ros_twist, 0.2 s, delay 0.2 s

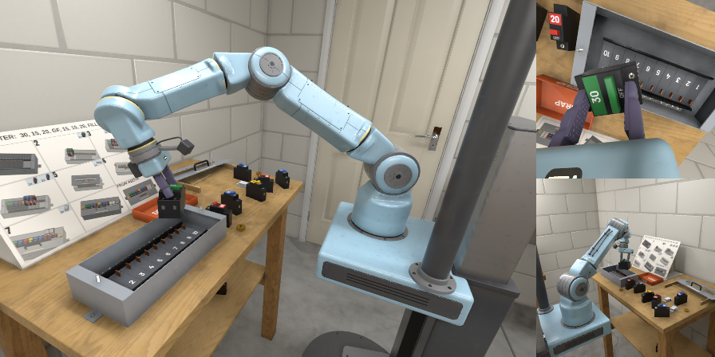R 525 326 1059, -33 -20 -92, -51 86 0, 43. Camera 104 747 1325, 35 -86 -37, -91 -40 6

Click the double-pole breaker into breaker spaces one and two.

twist: {linear: {x: -0.024, y: 0.175, z: 0.003}, angular: {x: -0.01, y: 0.01, z: 1.14}}
gripper: {position: 0.034}
